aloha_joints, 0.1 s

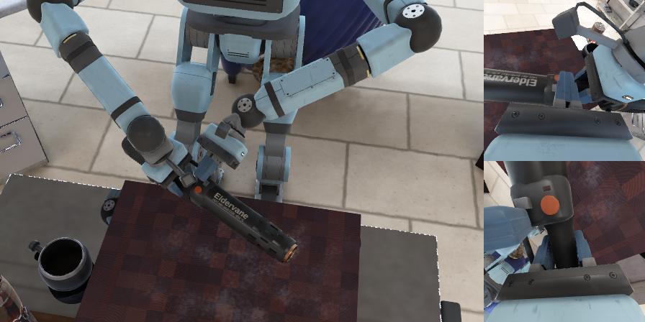R joints 97 13 -110 65 -60 62 -15, 726 -12 1093, -2 35 -94, 86 -47 -20, 35. L joints 101 26 -115 96 -157 32 -87, 736 41 1152, 78 -47 -43, -49 -87 6, 0. Torso joints 387. Camera 1430 231 2135, -60 -9 -79, -16 99 1
[1.762, 0.459, -2.011, 1.672, -2.747, 0.562, -1.511, 0.00, 1.688, 0.221, -1.915, 1.140, -1.051, 1.080, -0.268, 0.37, 0.387]

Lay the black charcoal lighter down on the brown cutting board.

[1.748, 0.470, -1.992, 1.674, -2.740, 0.566, -1.537, 0.00, 1.692, 0.228, -1.911, 1.150, -1.048, 1.078, -0.266, 0.26, 0.388]
